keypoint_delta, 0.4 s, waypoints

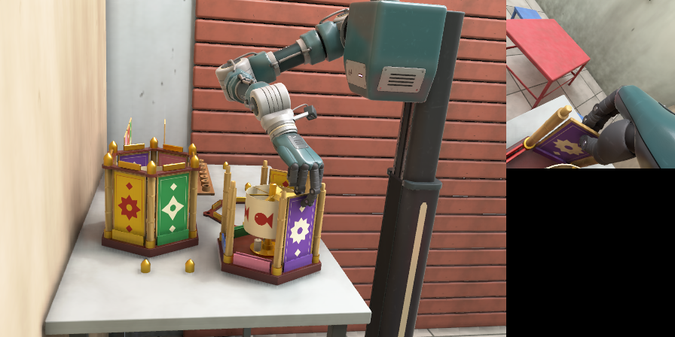R 133 347 987, 6 100 -7, 59 -9 -81, 0, tips 15 38 124, 23 52 125, 6 53 124, -10 43 56, -22 42 51. Base. Camera 514, 2 28 96, 100 -7 0

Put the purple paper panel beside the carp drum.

R500502500496499503501499496t500499500i500501500m500501500r500500500l500500500 B500500500
